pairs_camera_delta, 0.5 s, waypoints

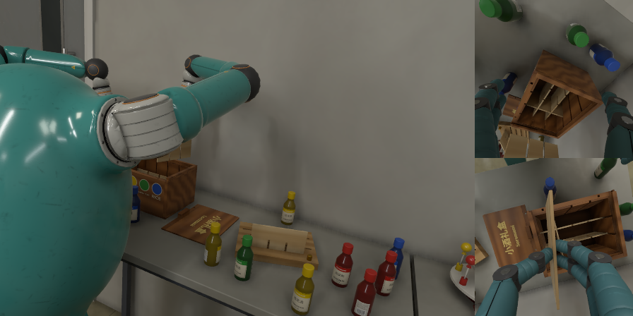R -202 -74 1125, -30 95 12, -80 -32 52, 0, tips 0 -8 145, 12 8 147, -12 7 146. L -417 -62 1163, 15 95 28, 0 -28 96, 126, tips 0 75 145, 12 -74 147, -12 -74 147. Base. Camera 541, 12 -95 -29

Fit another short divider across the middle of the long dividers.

R: position x=-66 y=-2 z=+33 rotation rx=+0.7 ry=-10.4 rz=-2.8 thumb thumb_x=+0 thumb_y=+16 thumb_z=-8 index index_x=+0 index_y=-13 index_z=-6 middle middle_x=+0 middle_y=-11 middle_z=-5 | L: position x=+0 y=+0 z=+0 rotation rx=+0.0 ry=+0.0 rz=-0.1
